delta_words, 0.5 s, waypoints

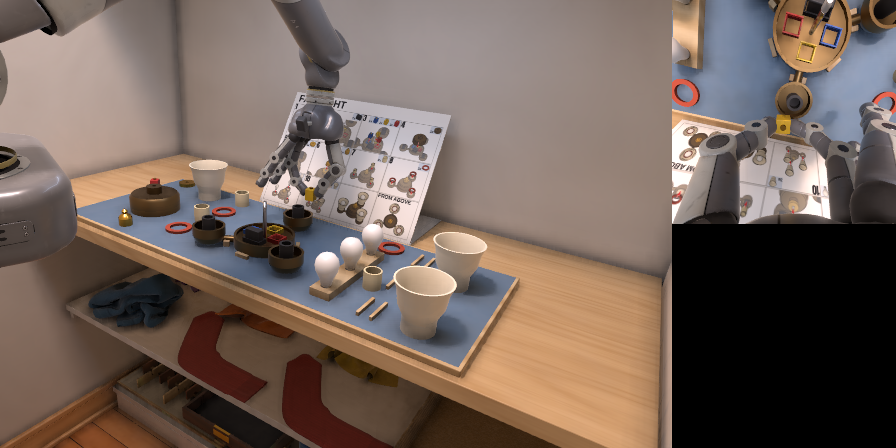R -34 334 1025, -5 99 -14, -93 0 36, 14, tips 0 -21 175, 30 105 172, 0 16 176, -30 104 172. Base. Camera 440, 2 38 93, 100 -6 0

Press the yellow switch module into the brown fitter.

R left 64 down 21 near 82 cw 10 tipleft 1 close 14t500516494i500494502m500474488r500493503
